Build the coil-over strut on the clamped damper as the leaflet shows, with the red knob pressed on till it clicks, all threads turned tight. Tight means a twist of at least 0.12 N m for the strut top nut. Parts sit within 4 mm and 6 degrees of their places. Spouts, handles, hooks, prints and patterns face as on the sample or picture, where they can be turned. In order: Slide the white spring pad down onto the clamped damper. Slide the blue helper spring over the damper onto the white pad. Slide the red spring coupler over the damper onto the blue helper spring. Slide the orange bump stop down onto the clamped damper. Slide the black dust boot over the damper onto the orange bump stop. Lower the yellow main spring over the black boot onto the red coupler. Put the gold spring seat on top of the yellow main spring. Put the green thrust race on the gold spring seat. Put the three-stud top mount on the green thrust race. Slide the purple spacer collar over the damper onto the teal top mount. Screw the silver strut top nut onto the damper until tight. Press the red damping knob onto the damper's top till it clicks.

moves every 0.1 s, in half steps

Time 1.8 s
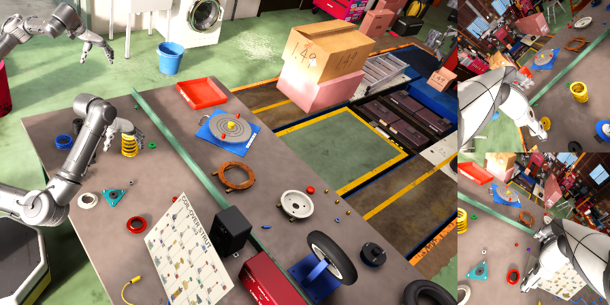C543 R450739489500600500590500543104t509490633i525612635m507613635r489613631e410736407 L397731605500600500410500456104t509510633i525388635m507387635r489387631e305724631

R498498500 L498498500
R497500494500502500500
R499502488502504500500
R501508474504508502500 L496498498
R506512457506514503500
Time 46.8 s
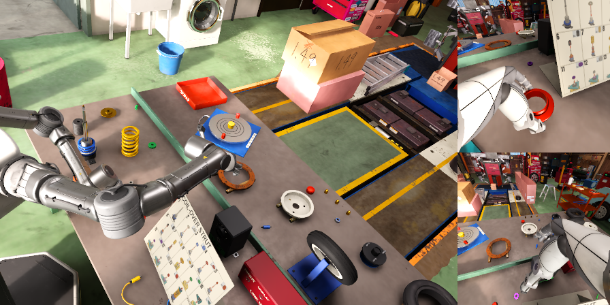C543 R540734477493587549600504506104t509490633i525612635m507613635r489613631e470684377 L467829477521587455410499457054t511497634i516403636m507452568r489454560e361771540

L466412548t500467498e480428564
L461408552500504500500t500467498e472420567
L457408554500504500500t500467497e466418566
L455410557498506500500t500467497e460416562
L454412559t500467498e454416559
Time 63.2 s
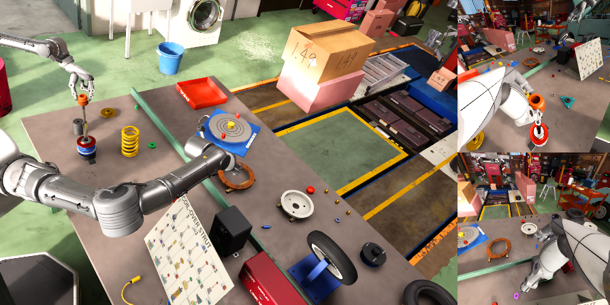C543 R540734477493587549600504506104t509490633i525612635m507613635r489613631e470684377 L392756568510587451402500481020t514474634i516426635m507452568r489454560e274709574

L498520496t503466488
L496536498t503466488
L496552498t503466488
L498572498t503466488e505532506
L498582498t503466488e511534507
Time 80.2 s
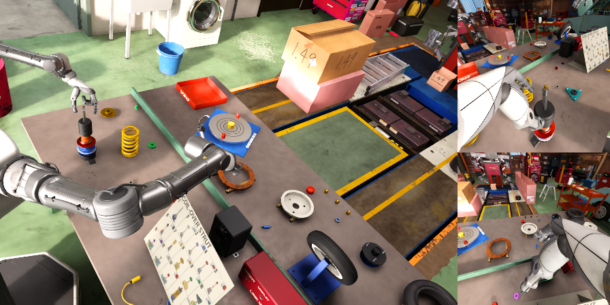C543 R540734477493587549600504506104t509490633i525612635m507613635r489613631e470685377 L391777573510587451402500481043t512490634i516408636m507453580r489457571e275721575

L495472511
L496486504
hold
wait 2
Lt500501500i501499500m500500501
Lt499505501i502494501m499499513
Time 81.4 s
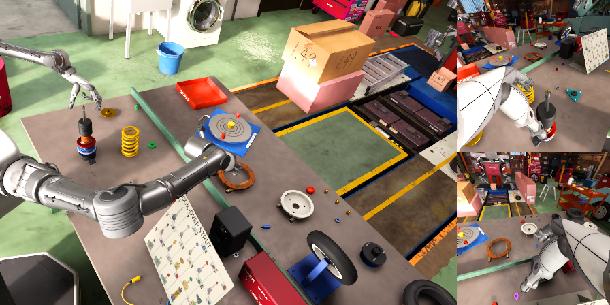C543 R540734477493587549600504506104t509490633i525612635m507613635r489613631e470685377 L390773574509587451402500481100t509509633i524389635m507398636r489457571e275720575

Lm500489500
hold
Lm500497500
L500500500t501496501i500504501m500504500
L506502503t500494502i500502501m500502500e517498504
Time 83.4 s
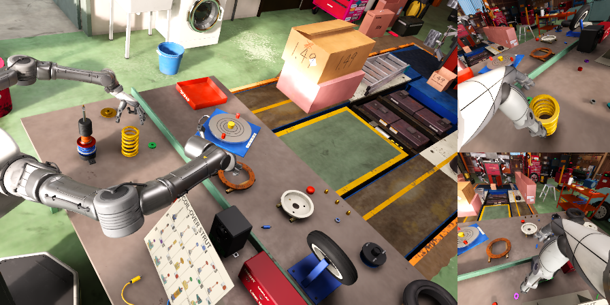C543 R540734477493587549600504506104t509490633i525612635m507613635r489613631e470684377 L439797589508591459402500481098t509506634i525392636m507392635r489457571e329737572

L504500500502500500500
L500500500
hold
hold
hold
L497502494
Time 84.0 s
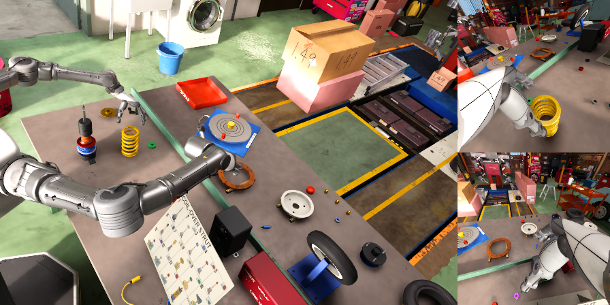C543 R540734477493587549600504506104t509490633i525612635m507613635r489613631e470684377 L439797590507591460402500481098t509506634i525392636m507392635r489457571e331737572

L497512490
L499526486
L500536482
L502542478
L500542480e509522493
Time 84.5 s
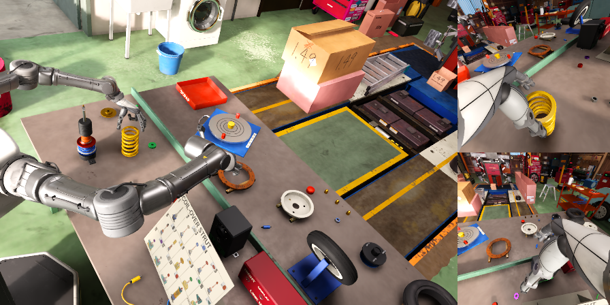C543 R540734477493587549600504506104t509490633i525612635m507613635r489613631e470684377 L440806586507591460402500482098t509506634i525392636m507392635r489457571e331741571

L499534486e509516493
L497526492
L498514496
L496508498
hold
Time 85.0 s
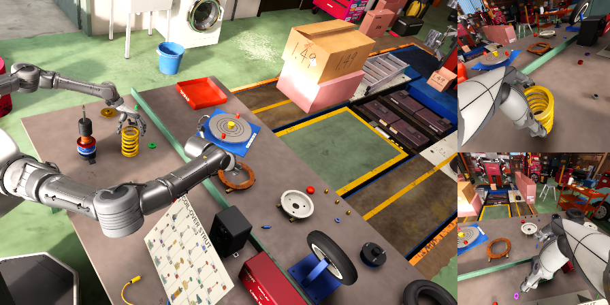C543 R540734477493587549600504506104t509490633i525612635m507613635r489613631e470684377 L440811585507591460402500481098t509506634i525392636m507392635r489457571e331744570

hold
Lt500498500i500501500m500503501
L498498498t501495500i500504500m500506501
Lt501492500i500508499m500509500
Lt502490500i500510500m500511500
Lt502490500i500510500m500505500
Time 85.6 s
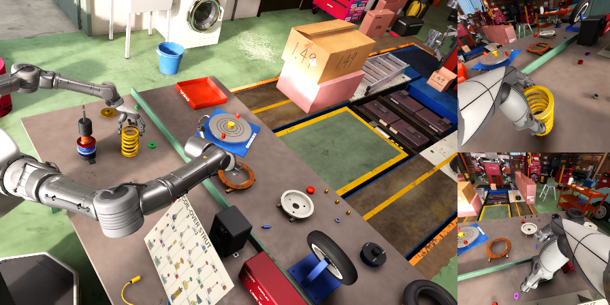C543 R540734477493587549600504506104t509490633i525612635m507613635r489613631e470684377 L440811585507591460402500481081t511498634i525400635m507401635r489457571e332744570

Lt501495500i500505500m500505500
Lt500494500
Lt501481500i499509501m500509499r500499498
Lt502467497i499517500m500515498r500500497
Lt502463495i499520500m500516497r500500497
Lt502463494i499523499m500517497r500500497
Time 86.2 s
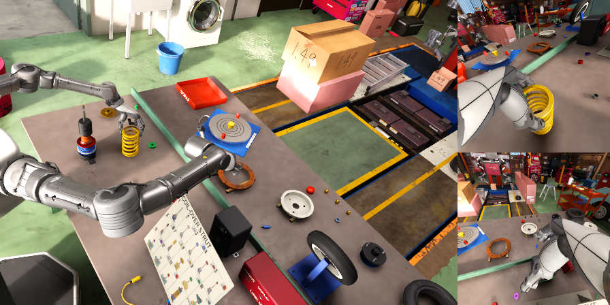C543 R540734477493587549600504506104t509490633i525612635m507613635r489613631e470684377 L440811585507591460402499481070t512492634i526402636m506409635r489457568e332744570

Lt502464494i498524499r500500497
Lt502464494i497524498r500500497
Lt502464494r500500497
Lt502465494r500499497
Lt501467495i497523499m501514498r500499497
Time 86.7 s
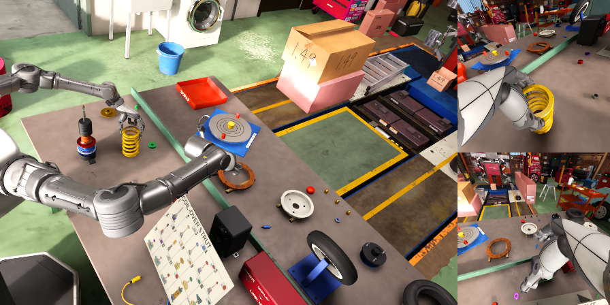C543 R540734477493587549600504506104t509490633i525612635m507613635r489613631e470684377 L440811584507591460402499481069t512491634i527402635m506409635r489456564e332744570

Lt501469496i497522499m501513498
Lt501471496i498521499m501511498r500499498
Lt501472496i498520499
L498496498t501473496m501510498r500499499
Lt500473497r500498499
L498494498t500473497i497518499m501509498
Lt500475498i497517500m501508499
Lt500476498
Lt500477498m501507499
L496492498t501466495i497522499m501513497
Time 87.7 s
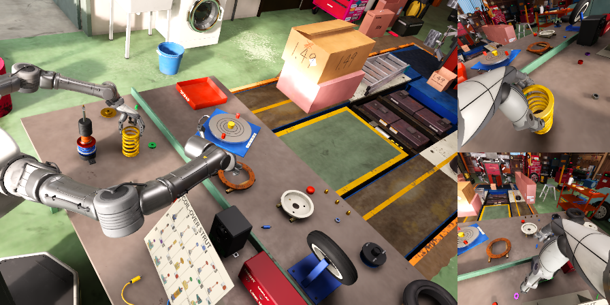C543 R540734477493587549600504506104t509490633i525612635m507613635r489613631e470684377 L440811584507591460402499481070t512492634i526402635m506409635r489453560e332744570

L496486498t501464494i497523499m501514497
L494472497502498498500t501463494
L489454495t501464494
L483436494500496500500t501464494i497524498
L479418492500496500500t501464494e475446514
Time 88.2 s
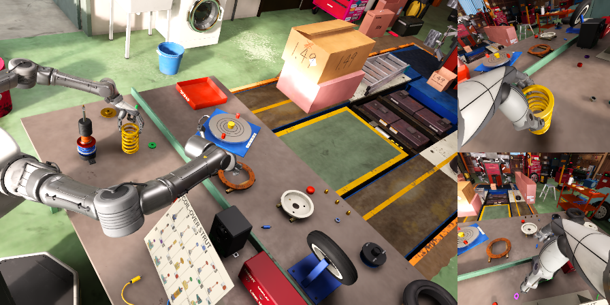C543 R540734477493587549600504506104t509490633i525612635m507613635r489613631e470684377 L439805584508591460402500480069t512491634i526402635m507410635r489453560e328740573

L475402490500496498500t501464494e465434515
L471392487500494498500t501464494
L466390483500492500500t501464494
L464388481500492500500t501464494
L464388479500494500500t501464494e458428502
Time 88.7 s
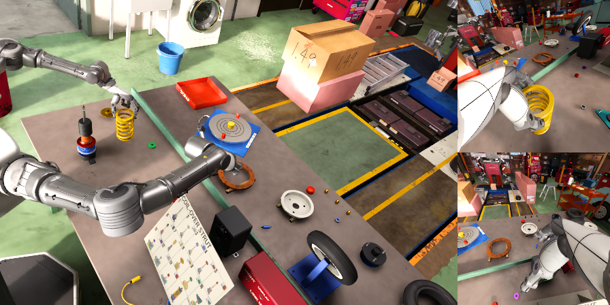C543 R540734477493587549600504506104t509490633i525612635m507613635r489613631e470684377 L433782581511591461403500475069t512491634i526402635m507410635r489453560e316721576

L462388480500494500500t501464494e462432500
L460390480498494500500t501464494e461432496
L458390478498492500500t501464494
L456392478500492500500t501464494
L451394477500492500500t501464494
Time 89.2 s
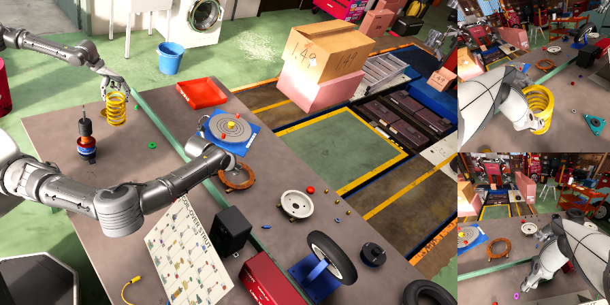C543 R540734477493587549600504506104t509490633i525612635m507613635r489613631e470684377 L424756576513591461405500468069t512491634i526402635m507410635r489453560e303703575

L446398477500494500500t501464494e452444485
L441402476500494500500t500464494e448448483
L433412476500494500500t500464494e442454482
L427426477498492500500t500464494e436462480
L424446481498492500500t500464494e434472480
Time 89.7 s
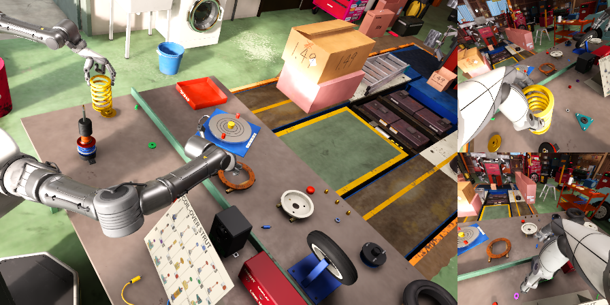C543 R540734477493587549600504506104t509490633i525612635m507613635r489613631e470684377 L408732569516591463408501461069t512491634i526402635m507410635r489453560e287690570

L424462483500494500500t500464494e436482480
L432480487500496500500t500464494e442492484
L443492492500496500500t500464494e452498487
L459498496t500464494
L474502497t500464494
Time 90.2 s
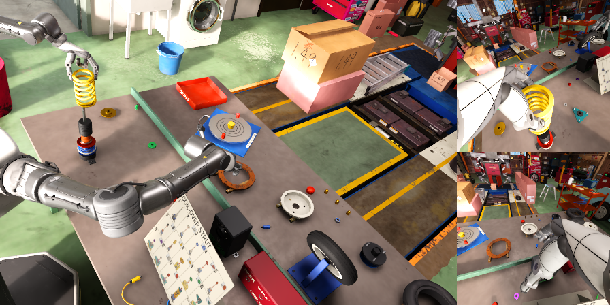C543 R540734477493587549600504506104t509490633i525612635m507613635r489613631e470684377 L393728566518591464410501457069t512491634i526402635m507410635r489453560e271688566

L484502498500500502500t500464494
Lt500464494
Lt500464494
Lt500464494
Lt500464494
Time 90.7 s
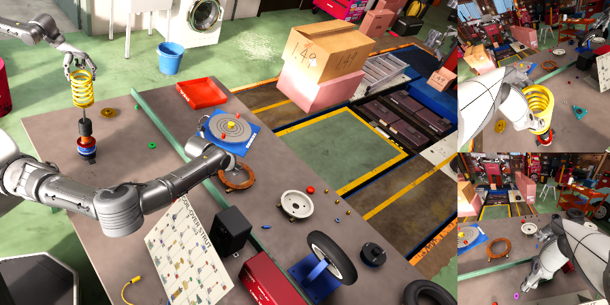C543 R540735477493587549600504506104t509490633i525612635m507613635r489613631e470684377 L391729566517591463410500457069t512491634i526402635m507410635r489453560e270688566

Lt500464494
Lt500464494
L496500498500500498500t500464494
L496512498498500498500t499464494
L494534501496500496500t499464494
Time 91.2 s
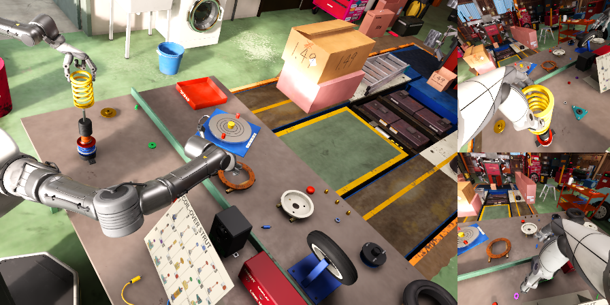C543 R540734477493587549600504506104t509490633i525612635m507613635r489613631e470684377 L391730566518591463410500457069t512491634i526402635m507410635r489453560e270689566

L494558501494500497500t499464494
L494576501491500495500t499464494
L496584500491500493500t499464494e499544514
L496574500493500495500t499464494e499538512
L496558498496498496500t499464494e501530510
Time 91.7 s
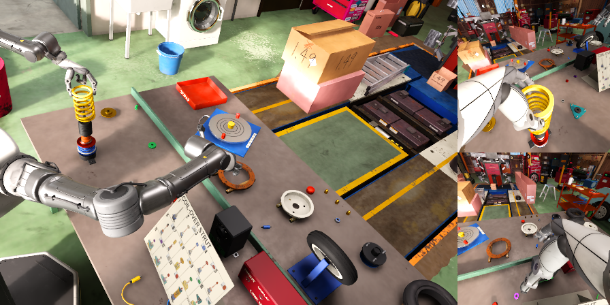C543 R540735477493587549600504506104t509490633i525612635m507613635r489613631e470684377 L391748566521588457410501457069t512491634i526402635m507410635r489453560e269699569

L496538498t499464494e503522508
L496530498498500498500t499464494e505516506
L496528498t499464494e507516505
L496538498t499464494e507520507
L496550498t499464494e507528509
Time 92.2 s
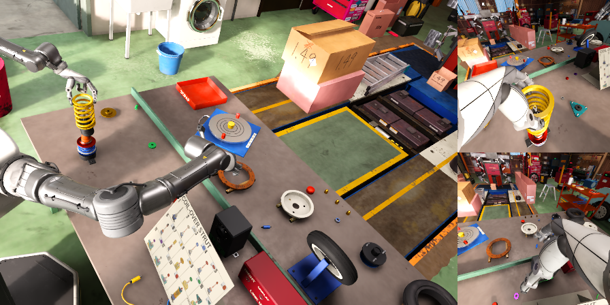C543 R540734477493587549600504506104t509490633i525612635m507613635r489613631e470684377 L391760566522587455410501457069t512491634i526402635m507411635r489453560e269704571

L496560500t499464494e505532510
L494566501t499464494e507538509
L496564498t499464494e507538509
L496560496t499464494
L496554498t499464494
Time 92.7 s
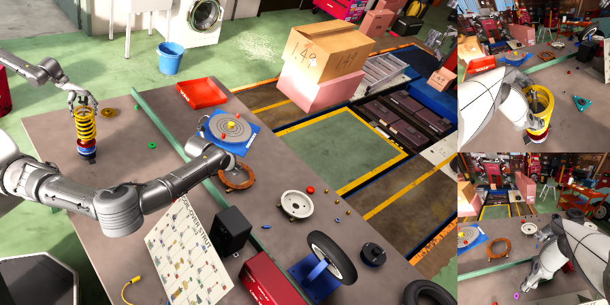C543 R540734477493587549600504506104t509490633i525612635m507613635r489613631e470684377 L391778566522587455410501457069t512491634i526402635m507411635r489453560e270713573

L496546498t498464494
L496532498t498464494
L496518498t498464494
L496508500t498464494
L498506498t499481498i498512500m501506499
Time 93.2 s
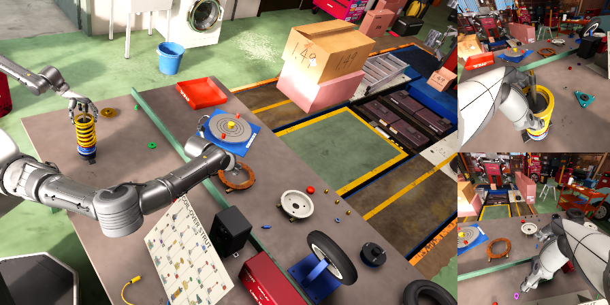C543 R540734477493587549600504506104t509490633i525612635m507613635r489613631e470684377 L391787566522587455410500457068t512491634i526402635m506411635r489453560e271720574

Lt500499500i500499500m500501500
Lt500501500m500499500
Li500499500
Lt500500501m500499500
Lt500500501i500499500
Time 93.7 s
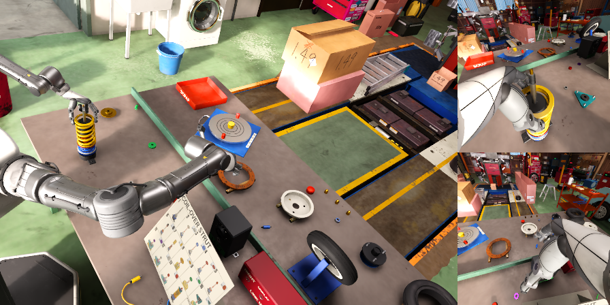C543 R540735477493587549600504506104t509490633i525612635m507613635r489613631e470684377 L391787566522587455410500456074t511494633i526400635m506409635r489453560e271720574

Lt499504500i500496500m501495500
Lt499508499i500492500m501489500r500502505
Lt498510499i499490500m501484500
Lm501484499r500501506
Lt499504500i500498500m500494500r500501506
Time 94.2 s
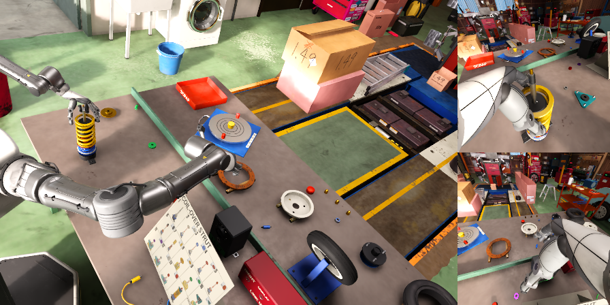C543 R540734477493587549600504506104t509490633i525612635m507613635r489613631e470684377 L391787566522587455410501456095t510503633i526390635m507395635r489455564e271720574

Lt500501500i500502500m500501500r500501505
Lr500502504
Li500502500r500501502
Li500502500
Li500502500
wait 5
L496492502
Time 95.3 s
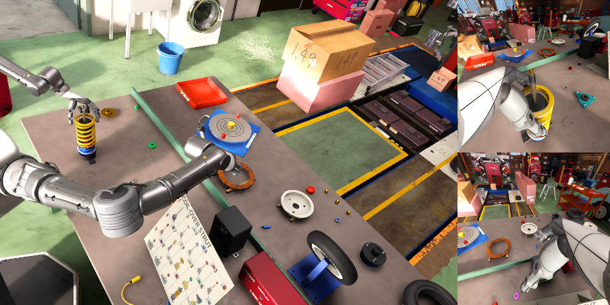C543 R540734477493587549600504506104t509490633i525612635m507613635r489613631e471684377 L391787566522587455410501456096t510505633i525393635m507393635r489457571e271720574

L495482507
L491464513
L488450517
L486442519e491452491
L486444519
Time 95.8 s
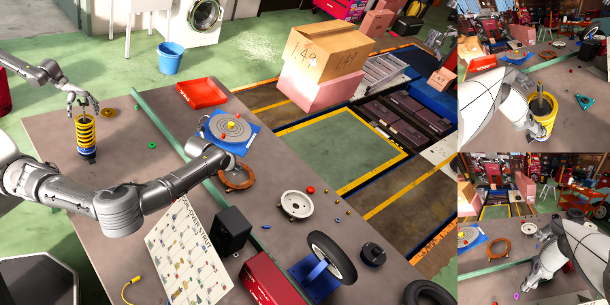C543 R540734477493587549600504506104t509490633i525612635m507613635r489613631e470684377 L389778570523587455410501456096t510505633i526393635m507393635r489457571e269713572

L487456515
L493470509
L494486505
hold
hold
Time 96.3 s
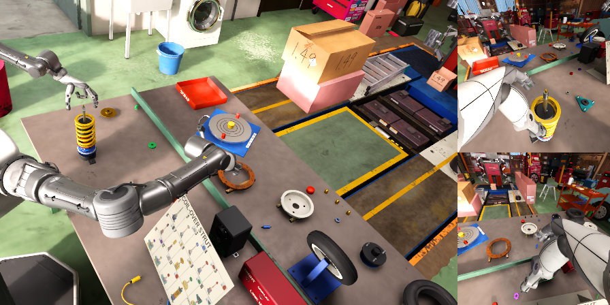C543 R540734477493587549600504506104t509490633i525612635m507613635r489613631e471685377 L388772573523587455410501456096t510505633i526393635m507393635r489457571e268709571

hold
Lm500501500
Lt500501500i498499500m499516498
Lt499503500i494496500m498540484
Lt499504500i492495499m499554460
Lt499504500i493497499m501540453
Lm501519467
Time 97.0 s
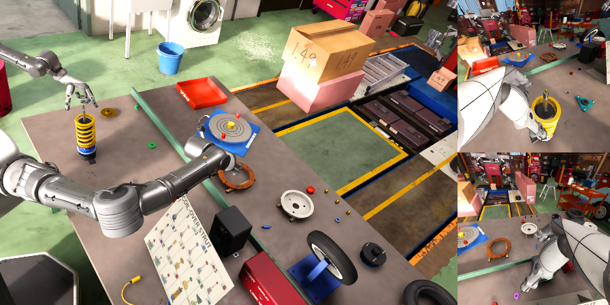C543 R540734477493587549600504506104t509490633i525612635m507613635r489613631e471685377 L388772573522587455410501456074t509509633i518390635m506448599r489457571e268709571

hold
Lm500502493
Lm501501494
L496500502500498500500t501495501i500502501
L497504508500496500500t500490503i500507502
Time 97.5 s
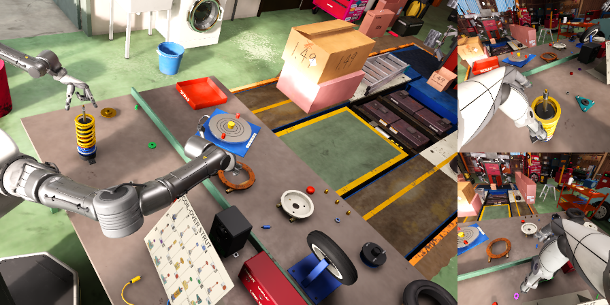C543 R540734477493587549600504506104t509490633i525612635m507613635r489613631e471685377 L388772573523587455410501456072t509510633i516391635m507453581r489457571e268709571

L496510520502492500500t500498500i500499500
L495520535502486500500t500497500i500502500
L495530551502480502500t500485501i500514502m500500498r500500498
L497540567502474502500t500501499i500497499m499500500r500500501
L498548581502470502500t499500500i500494499r500500501
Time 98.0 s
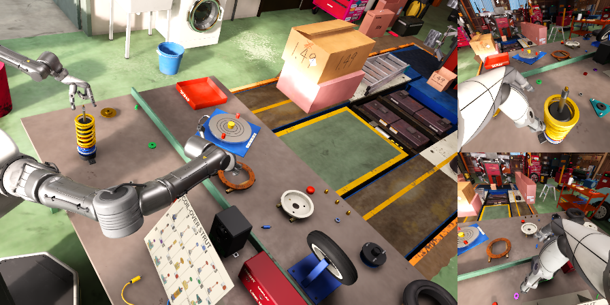C543 R540734477493587549600504506104t509490633i525612635m507613635r489613631e471685377 L388778584527587460417500444051t511496635i517406638m507453579r489457570e268712572

L499556589504466502500t499491500i500503500m500500499r500500499
L501562592504462504500t500504499i500494498m500500501r500500501
L501564592504462504500r500500501
L503564592504462502500r500500501e531566513
L505566594504462502500i500497499
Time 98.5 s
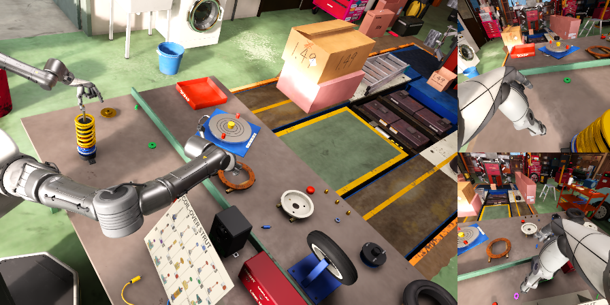C543 R540734477493587549600504506104t509490633i525612635m507613635r489613631e470684377 L389792605535589470436499424063t510502634i516394636m506453580r489457572e273726575

L505566592502460504500
L505568592502460504500
L505566592504462504500
L505568592504462504500
L505564588504464504500
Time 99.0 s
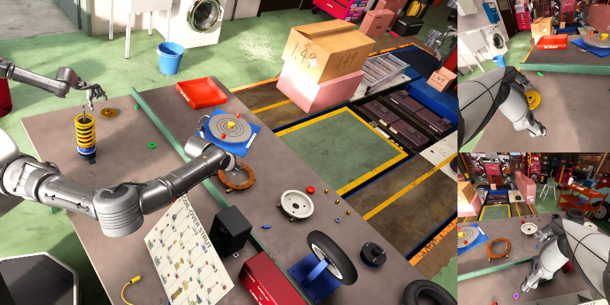C543 R540734477493587549600504506104t509490633i525612635m507613635r489613631e470684377 L391811632539591485467499406065t510504633i516393635m506453580r489457571e285743576

L502560582502466504500e574554497
L501550570502470502500e570544495
L500538558502476502500e564536494
L498528540502482502500e550528493
L498516524502488502500e536516494
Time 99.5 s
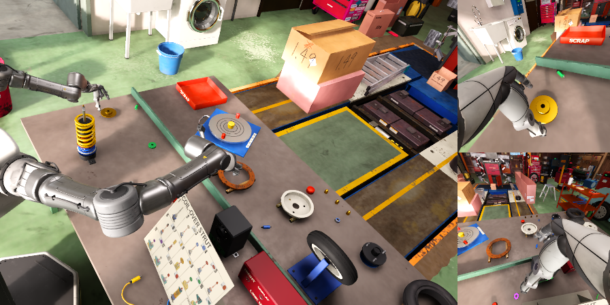C543 R540734477493587549600504506104t509490633i525612635m507613635r489613631e470684377 L392824650539592494489498401065t510504633i516393635m506453580r489457571e300753575

L499508512
L499502506502496500500
hold
hold
hold
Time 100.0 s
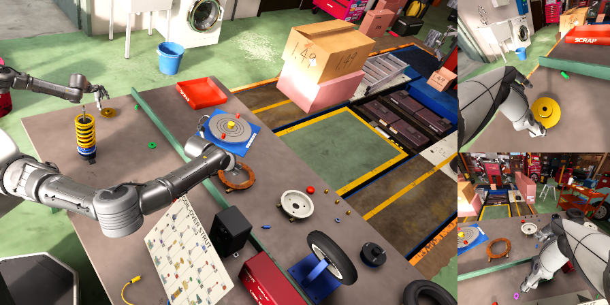C543 R540734477493587549600504506104t509490633i525612635m507613635r489613631e470684377 L392825652539592497493499400065t510504633i516393635m506453580r489457571e302754574

L502506498
L504514500
L510526499
L514536499
L516544498
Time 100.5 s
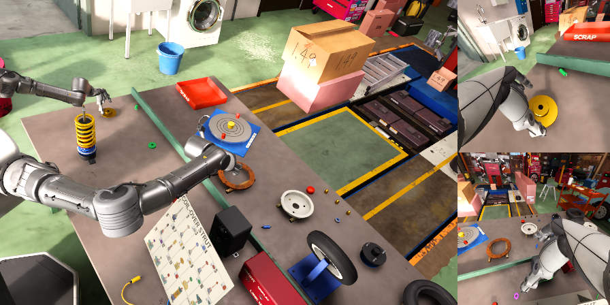C543 R540734477493587549600504506104t509490633i525612635m507613635r489613631e470684377 L395831652539592496493499400065t510504633i516393635m506453580r489457571e307758573

L514544499
L508536497
L504524498
L500514498
L498508498
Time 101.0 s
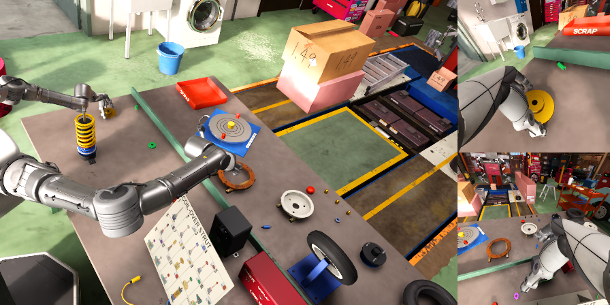C543 R540734477493587549600504506104t509490633i525612635m507613635r489613631e470684377 L397839652539592496493499400065t510504633i516393635m506453580r489457571e313764570

hold
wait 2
Lt501495500i500504500
Lt501492500i500508500
Li500510500
Lt500496501i500502501
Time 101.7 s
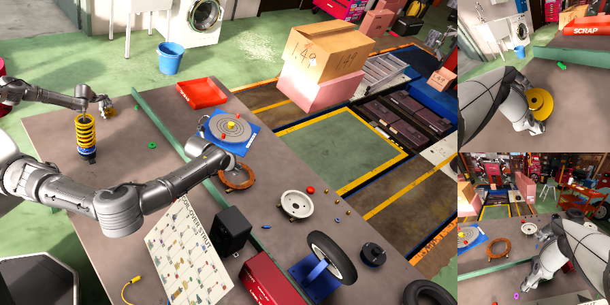C543 R540734477493587549600504506104t509490633i525612635m507613635r489613631e470684377 L397839652539592497493499400056t511499633i516400635m506453580r489457571e314764570

Lt500488501i500510501m500500498r500500498
Lt501475500i501523501m500500496r500500497
Lt502468498i502532499r500500497
Lt501468498m500500497r500500497
Lt502466497i502532497m500500497r500500497
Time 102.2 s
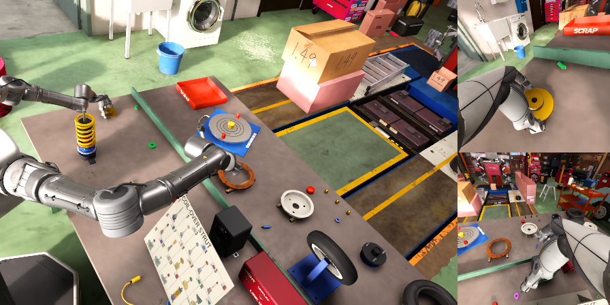C543 R540734477493587549600504506104t509490633i525612635m507613635r489613631e470684377 L397839652539592496493499400053t511496634i517402636m506453576r489457567e314764570

Lt502466497m500500497r500500497
Lt501466497m500500497r500500497
Lt501466497m501500497r500499497
Lt501466497m501500497r500499497
L498494496t501466497m500500497r500499497
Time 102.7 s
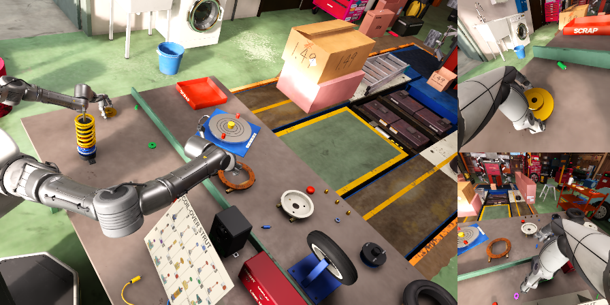C543 R540734477493587549600504506104t509490633i525612635m507613635r489613631e470684377 L397839652539592496493499400053t511497634i517403636m507453571r489456563e314764570

L498486496t502466497m500500497r500499498
L497472492500502500500t502466497m500499497
L497456488500506500500t502466497r500498499e479468514
L496436480500510500500t502466497m500499499e466456519
L497420472500514500500t502466497e458448522
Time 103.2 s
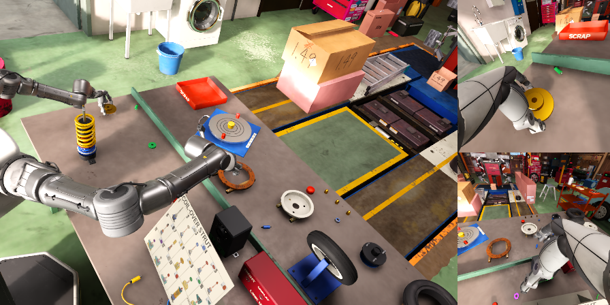C543 R540734477493587549600504506104t509490633i525612635m507613635r489613631e470684377 L397832650539592496489500401053t511496634i517403636m507452568r489454561e308758572

L496408462500516500500t502466497e448438521
L495402452500520500500t502466497e446430519
L495396444498522500500t502466497e443426514
L492396438498524498500t502466497e447428511
L489400433498524500500t502466497e453426509
